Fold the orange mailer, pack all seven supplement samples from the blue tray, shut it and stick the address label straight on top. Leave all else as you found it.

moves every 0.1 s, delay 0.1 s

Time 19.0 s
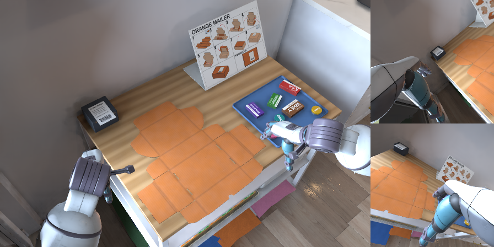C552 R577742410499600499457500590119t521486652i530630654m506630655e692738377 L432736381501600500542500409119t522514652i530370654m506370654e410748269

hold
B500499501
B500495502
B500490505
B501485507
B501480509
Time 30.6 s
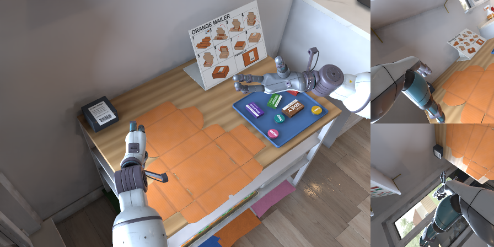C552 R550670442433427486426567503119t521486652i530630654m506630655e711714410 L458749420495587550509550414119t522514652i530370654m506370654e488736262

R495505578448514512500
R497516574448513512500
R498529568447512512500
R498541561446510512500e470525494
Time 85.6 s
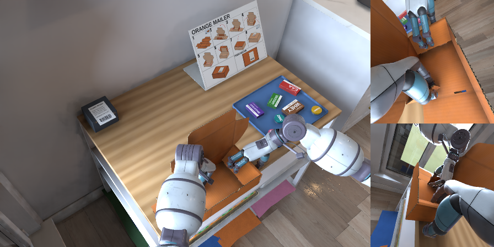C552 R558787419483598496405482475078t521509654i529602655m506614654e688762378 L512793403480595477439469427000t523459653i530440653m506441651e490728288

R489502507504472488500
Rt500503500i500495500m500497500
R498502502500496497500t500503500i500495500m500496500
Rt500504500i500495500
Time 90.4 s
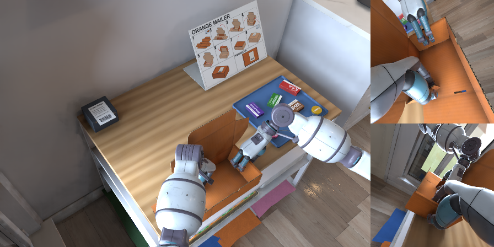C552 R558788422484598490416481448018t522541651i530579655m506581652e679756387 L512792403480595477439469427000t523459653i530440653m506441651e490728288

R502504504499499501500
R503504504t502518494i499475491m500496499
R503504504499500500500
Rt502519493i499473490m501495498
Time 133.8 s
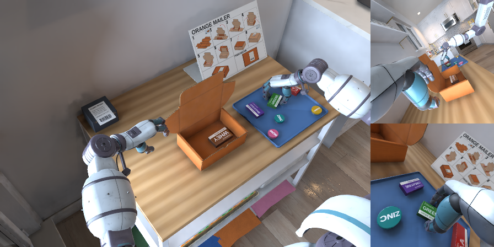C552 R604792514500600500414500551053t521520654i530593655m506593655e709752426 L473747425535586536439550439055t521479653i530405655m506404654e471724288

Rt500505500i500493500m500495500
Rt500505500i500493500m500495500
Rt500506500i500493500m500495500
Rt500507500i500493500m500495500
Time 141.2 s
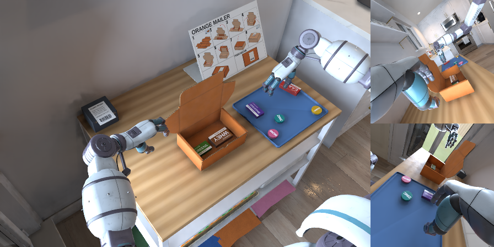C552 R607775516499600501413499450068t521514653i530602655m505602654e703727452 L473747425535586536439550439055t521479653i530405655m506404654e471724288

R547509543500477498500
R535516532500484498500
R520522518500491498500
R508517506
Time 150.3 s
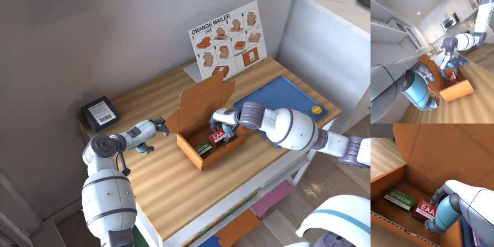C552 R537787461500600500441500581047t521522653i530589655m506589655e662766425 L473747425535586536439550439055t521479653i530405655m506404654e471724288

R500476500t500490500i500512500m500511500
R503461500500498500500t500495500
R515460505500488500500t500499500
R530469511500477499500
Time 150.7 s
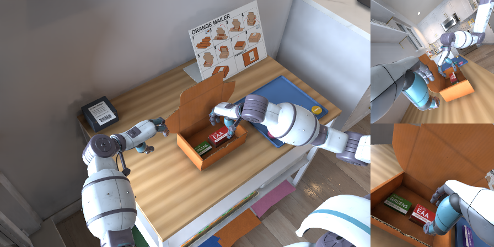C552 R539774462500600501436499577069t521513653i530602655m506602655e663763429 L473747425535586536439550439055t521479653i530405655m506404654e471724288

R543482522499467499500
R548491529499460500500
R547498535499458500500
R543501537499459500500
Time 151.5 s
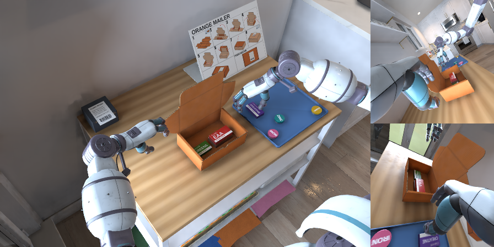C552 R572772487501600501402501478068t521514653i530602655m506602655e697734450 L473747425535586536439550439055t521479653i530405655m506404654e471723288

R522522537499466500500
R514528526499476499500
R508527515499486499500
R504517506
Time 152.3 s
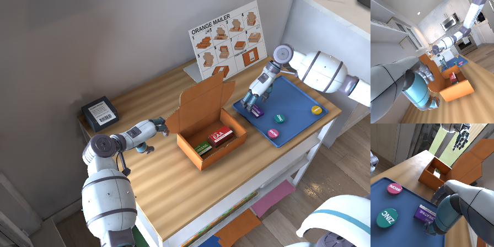C552 R579783499500600500417500444068t521514653i530602655m506602655e689733454 L473747425535586536439550439055t521479653i530405655m506404654e471723288

R499517502t500506500i500495500m500495500
R499521501m500495500
R500517500t500504500i500495500m500495500
R500512500t500504500i500495500m500494500
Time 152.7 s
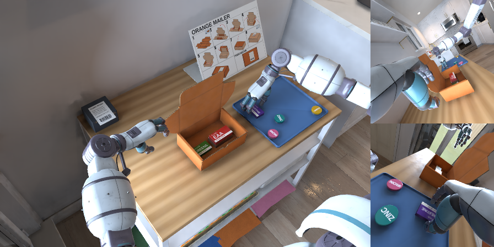C552 R579790499500600500417500444058t521519653i530598655m506597655e688735453 L473747426535586536439550439055t521479653i530405655m506404654e471724288

R500507500t500504500i500495500m500494500
Rt500504500i500494500m500494500
Rt500504500i500494500m500494500
R500501500t500504500i500494500m500494500
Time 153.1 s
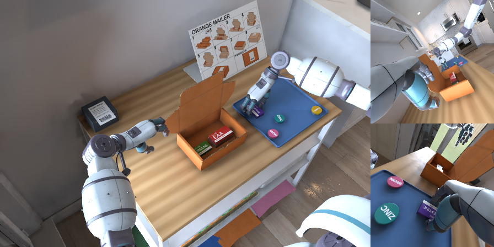C552 R579792499500600500417500444046t521524653i530591655m506589655e687736452 L473747425535586536439550439055t521479653i530405655m506404654e471723288

Rt500504500i500493500m500494500
Rt500500499i500493500m500500499
Ri500492499
Rt500505499i500495499m500497499
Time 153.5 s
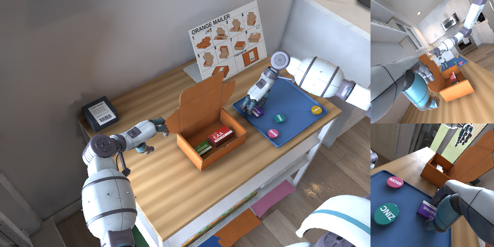C552 R579792499500600500417500444043t522524653i530587656m506587655e687736452 L473747425535586536439550439055t521479653i530405655m506404654e471724288

Rt501513499i500492498m500494499
Rt501520497i500489497m500492499
Rt501521496i500487496m501492498
Rt501521496i500486497
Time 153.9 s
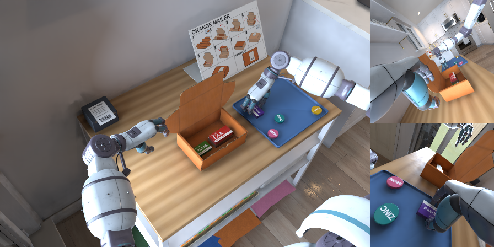C552 R579792499500600500417500444040t522526653i530585655m505585655e687736452 L473747425535586536439550439055t521479653i530405655m506404654e471724288

hold
R500499500
R500488500500502500500
R499475499500506500500
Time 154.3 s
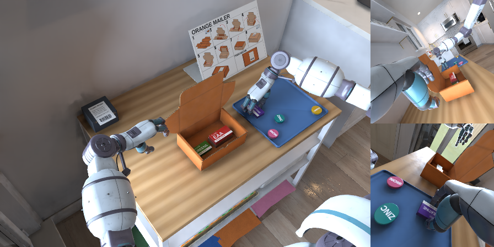C552 R579792499500600500417500444039t521526653i530585655m506585655e687736452 L473747425535586536439550439055t521479653i530405655m506404654e471724288

R497465494500512500500
R494464487500516500500
R489470478500518500500
R484477471500519501500
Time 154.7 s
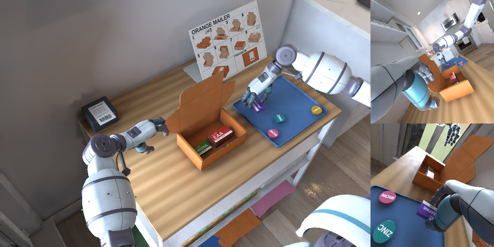C552 R577778496501600500408501460039t521525653i530585655m506585655e693733452 L473747425535586536439550439055t521479653i530405655m506404654e471724288

R482481469500519501500
R481481469500519501500
R477487470499519501500
R472494471499518501500
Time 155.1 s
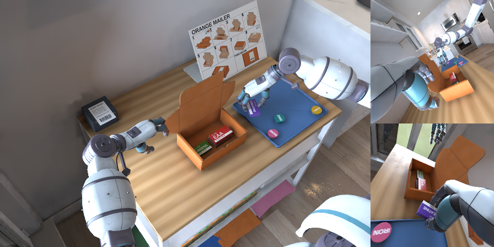C552 R569770483501600501401501487039t521525653i530585655m506585655e697734450 L473747425535586536439550439055t521479653i530405655m506404654e471724288

R469499472500518501500
R469499473500519500500
R469499473500519500500
R469499474500519501500
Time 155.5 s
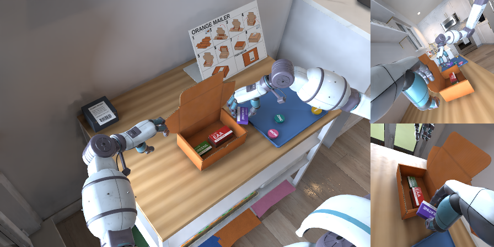C552 R557769472501600499401501515039t521525653i530585655m506585655e691741447 L473747425535586536439550439055t521479653i530405655m506404654e471724288

R468500475500519501500t503521496
R467502476500518500500
R465502476501518500500
R465502477501519500500
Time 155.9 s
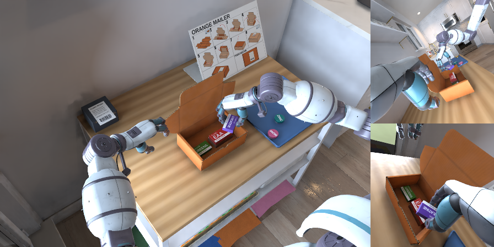C552 R543769462500600499409500541039t522525653i530585655m506585655e678750443 L473747425535586536439550439055t521479653i530405655m506404654e471724288

R466502476501519500500
R466502477501519499500e454515484
R466503477501519499500e452512483
R466503478500518500500e452511481
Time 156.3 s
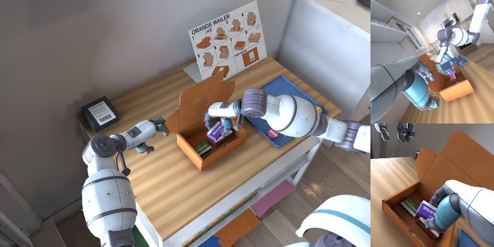C552 R527770452500600500426500567039t522525653i530585655m506585655e654758434 L473747425535586536439550439055t521479653i530405655m506404654e471723288

R468507480500517500500
R472513484501514499500
R481525492501508499500
R492536499
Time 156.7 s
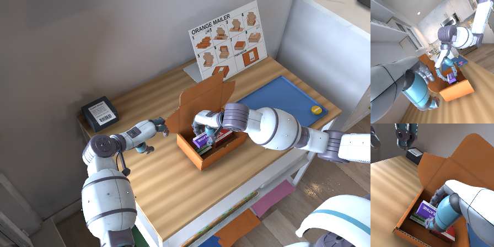C552 R515775445500600500440500580039t523525653i530585655m506585655e640762426 L473747425535586536439550439055t521479653i530405655m506404654e471723288

R499536503
R501528502e509505496
R500515500e506501499
R500507499500500500500
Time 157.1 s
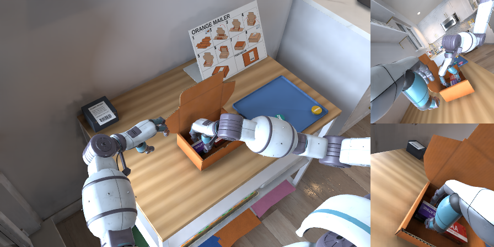C552 R515787446500600500441500580039t522525653i530585655m506585655e642765424 L473747426535586536439550439055t521479653i530405655m506404654e471724288

Rm500492497
R501501500
hold
hold
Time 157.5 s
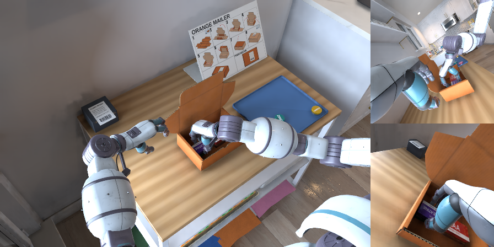C552 R515787446500600500441500581039t523525654i530585655m506585654e642765424 L473747425535586536439550439055t521479653i530405655m506404654e471724288

hold
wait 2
R501502501t500510499i500494499m500496499
R501503501t499500500i500499500m500499500
R500503500t500499500i500501500m500501500
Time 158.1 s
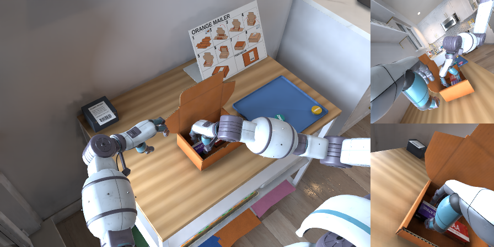C552 R515787446500600500441500581040t522525654i530585655m506585654e643765424 L473747425535586536439550439055t521479653i530405655m506404654e471723288

hold
R500499500i500501500m500501500
Rt501500500i500501500m500501500
R500497500t500496500i500505500m500506500
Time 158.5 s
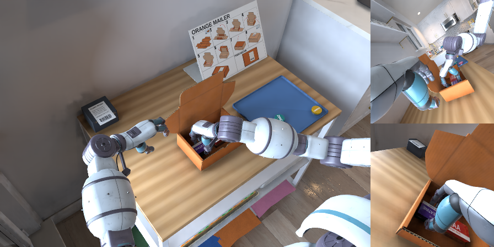C552 R515787446500600500441500581044t523523654i530587655m506587655e643765424 L473747425535586536439550439055t521479653i530405655m506404654e471723288

R500492500t499493499i500512499m500510499
R500476500t499491499i500512499m500512500
R503462501t499491499i499511499m500511500
R517461507500501500500t500495500
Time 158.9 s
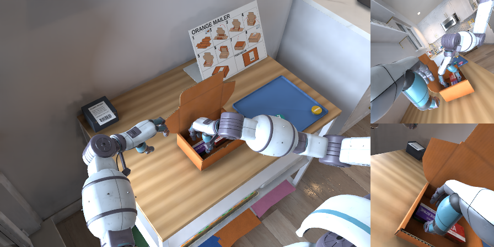C552 R516778446500600500441500581066t522514653i530600654m506599654e641763425 L473747425535586536439550439055t521479653i530405655m506404654e471723288

R534469515500502500500t500499500e521493516
R549482527500504499500e539495517
R557491536500504499500e549494515
R560497540499504499500e556494512
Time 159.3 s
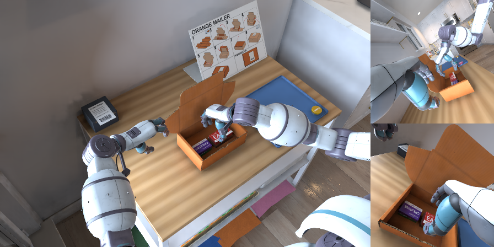C552 R534770456500600501444500583070t522513653i529603654m506603654e655761431 L473747425535586536439550439055t521479653i530405655m506404654e471724288

R561497539500504500500e558492510
R563498532500504500500e561492505
R566500524500504499500e564490500
R568502517500504499500e567488496
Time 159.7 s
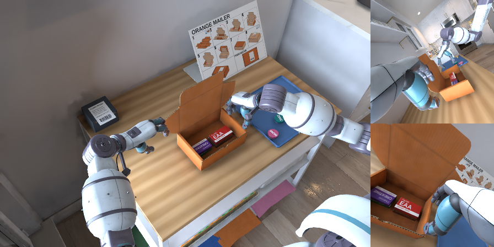C552 R556769468499600500448500586070t522513653i529603654m506603654e674759433 L473747425535586536439550439055t521479653i530405655m506404654e471724288

R569505511500504499500e569486491
R565516495500504499500e569489481
R557524481500504500500e564491474
R540532479500503500500e548495474
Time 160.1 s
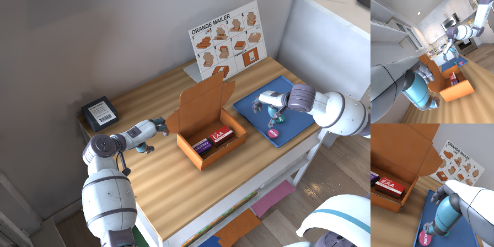C552 R584773469500600500453500588070t522513653i529603654m506603654e702753429 L473747426535586536439550439055t521479653i530405655m506404654e471723288

R523531487500502499500
R509520495
R502509498
hold
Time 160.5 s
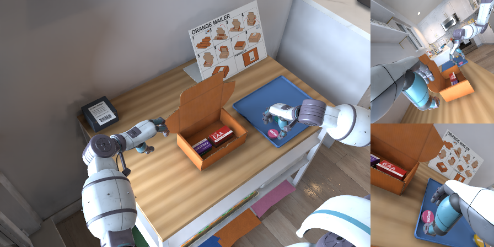C552 R593783464500600501456499590070t522513653i529603654m506603654e717752420 L473747425535586536439550439055t521479653i530405655m506404654e471724288

hold
hold
R500500500
hold
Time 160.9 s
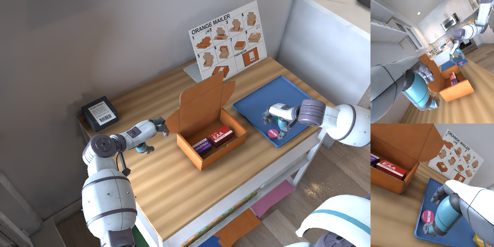C552 R593783464500600500456500590070t522513653i529603654m506603654e717752420 L473747425535586536439550439055t521479653i530405655m506404654e471724288

R499501500
hold
hold
hold
R501508501t500505500i500496500m500497500
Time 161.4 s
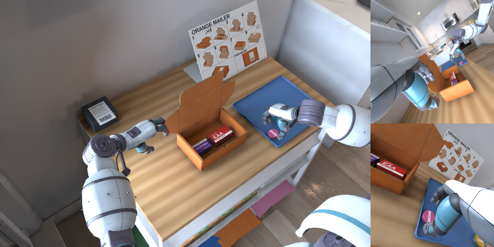C552 R593783464500600500456500590070t522513653i529603654m506603654e717752420 L473747425535586536439550439055t521479653i530405655m506404654e471724288

R502516501t500506500i500494500m500495500
R502520500t500506500m500495500
R501517500t500504500i500495500m500495500
R500512500t500504500i500495500m500495500
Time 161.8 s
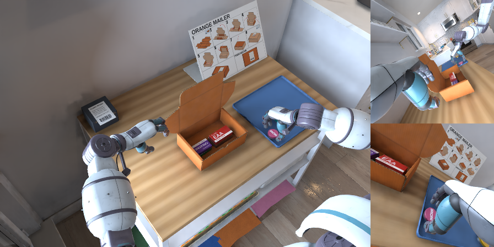C552 R594789464501600500456500590059t522518653i529597654m506598654e717753418 L473747425535586536439550439055t521479653i530405655m506404654e471724288

R500507500m500495500
Rt499503500i500496500m500495500
Rt499504500i500496500m500495500
Ri500496500m500495500
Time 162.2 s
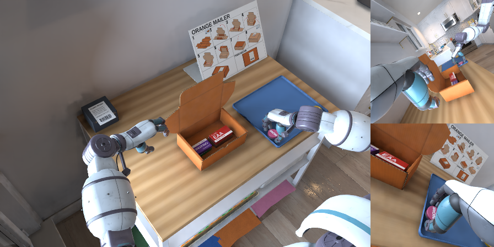C552 R593792464500600500456500590049t521522653i529592654m506591654e718754417 L473747425535586536439550439055t521479653i530405655m506404654e471724288

Rt500504500i500496500m500495500
Rt500504500i500496500m500495500
Rt500504500i500496500m500495500
Rt500499500i501496500m500501500
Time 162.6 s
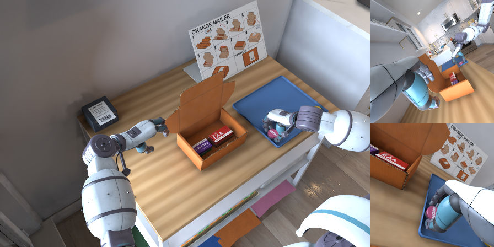C552 R593792464500600500456500590041t521525653i529587654m506587655e718754417 L473747425535586536439550439055t521479653i530405655m506404654e471724288

Ri501500500
R500501500t501508499i500498500m500497499
Rt501516497i499494498m500493498
Rt502520496i499489497m500492498
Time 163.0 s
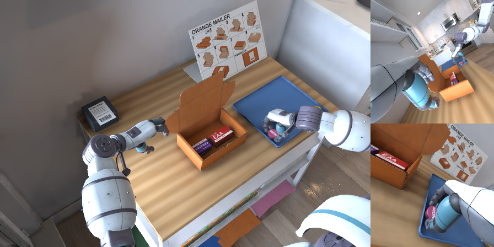C552 R593792464500600500456500590040t521526653i530586654m506586655e718754417 L473747425535586536439550439055t521479653i530405655m506404654e471724288

hold
R500498501t500512498i500493499m500494499
R500486500
R499473501
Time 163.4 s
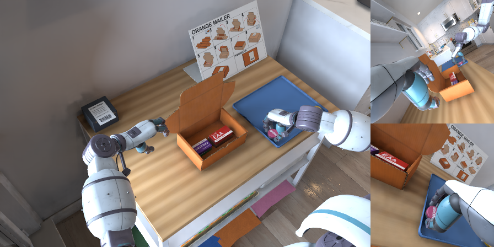C552 R594792465500600500456500590038t522527653i530585654m505586655e718754417 L473747425535586536439550439055t521479653i530405655m506404654e471724288

R491464505500499500500t500514498m501494498e489494518
R481463509499498500500i500493498
R469466516499497500500
R460473518500497500500t500513498
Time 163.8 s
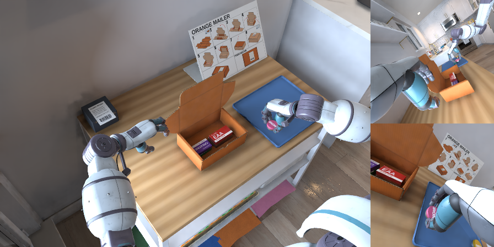C552 R588777467500600500454500589038t521527653i530584654m506586655e713752423 L473747425535586536439550439055t521479653i530405655m506404654e471723288

R453481512500497500500
R450488503500497500500
R448493494500497500500t500514497
R447496490e447508507
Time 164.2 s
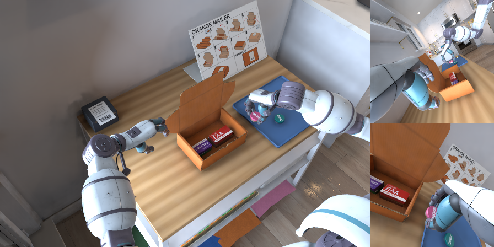C552 R569770471500600500450501587038t521527653i530584654m506586655e692756432 L473747426535586536439550439055t521479653i530405655m506404654e471724288

R448498485500497501500t501516497i500492499m500493498
R449500482500497501500t501514497i500493499
R452502476500497500500t501516497i499492498
R454502472501497500500t500514497i499493498
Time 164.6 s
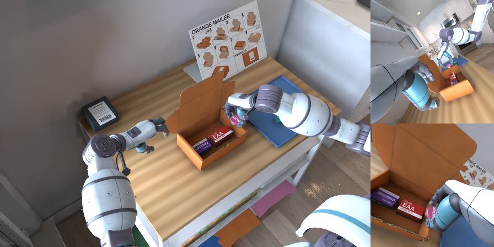C552 R545770463501600499446501584038t521527653i530584654m506586655e665760433 L473747426535586536439550439055t521479653i530405655m506404654e471723288

R454501469501497501500e458505493
R455502469500497501500t500513498i500494499m500494498e459504492
R455502470500497501500t500514497i500493498e458503491
R457505471500497500500t501516497i500492498m501493498e461502489
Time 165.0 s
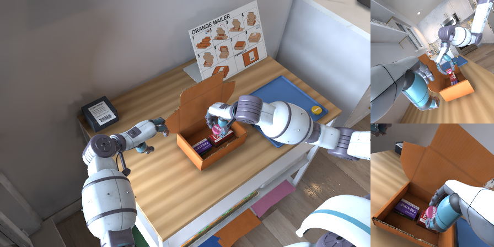C552 R528770452500600500443500582038t521527653i530584654m505586655e652761431 L473747425535586536439550439055t521479653i530405655m506404654e471724288

R466515481t500513498i500494499m501494498e474503489
R478525492t501515497i500493498m501493498e489504490
R491529499t501517497i499492498
R498523501t501518496i499490497m500492497
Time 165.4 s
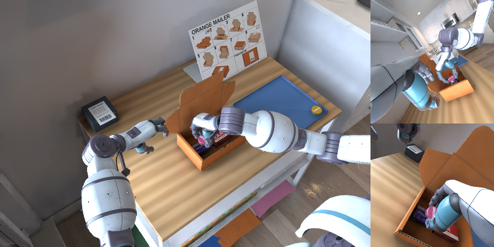C552 R515779446501600500442501581038t521527653i530584654m506586655e640763426 L473747425535586536439550439055t521479653i530405655m506404654e471724288

R501514501
R501506500t500512498i500494499m500494498
hold
hold
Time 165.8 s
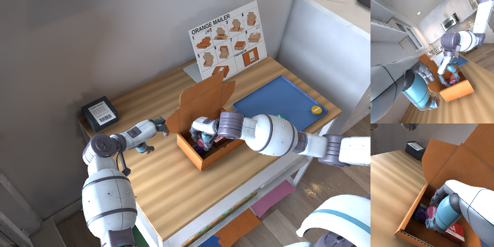C552 R515782446500600500441500581038t521527653i530584654m505586655e641764425 L473747425535586536439550439055t521479653i530405655m506404654e471723288

R501502501t500510498i500496499m500495499
R501504501t500503500i500499500m500498500
Rt500499500i500501500m500501500
hold
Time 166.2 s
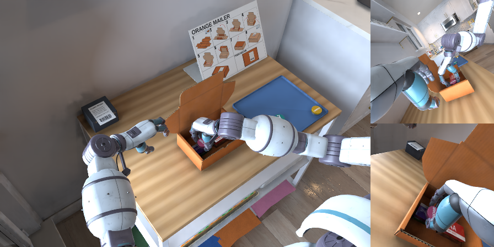C552 R516783446500600500441500581039t521526653i530585654m505586655e642764424 L473747425535586536439550439055t521479653i530405655m506404654e471723288

R500500499i500501500
R500499500t500499500i500501500m500501500
R500497500t500497500i500503500m500503500
R500492500t500493500i500508500m500508500
R502475497t500492500i500511500m500510500
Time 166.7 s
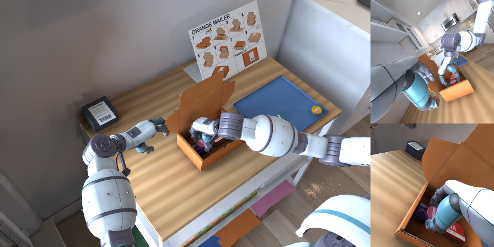C552 R516783446500600500441500581043t521524653i530587654m505589655e642764424 L473747425535586536439550439055t521479653i530405655m506404654e471723288

R507461498500499500500t500492500i499511500m501510500
R526467512500494500500t501496500e521490520
R546485529500490500500e550490525
R559496539499488500500i500501500e567489525
